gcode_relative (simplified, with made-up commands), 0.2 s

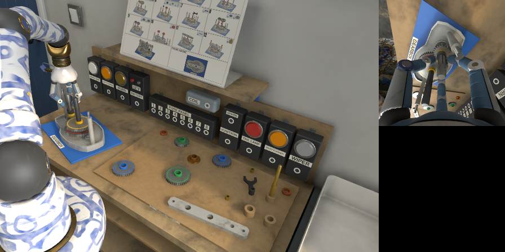R 473 424 123, 0 0 -100, 96 -29 0, 29, tips 0 -23 146, 20 11 147, -20 11 146. Base. Camera -122 -467 685, 72 43 -55, 54 -84 7

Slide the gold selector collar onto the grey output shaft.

G91 G1 X0.1 Y-1.6 Z41.9 A-0.3 B0.2 C0.0 S30.9
M100 (middle) -0.8 1.0 0.0
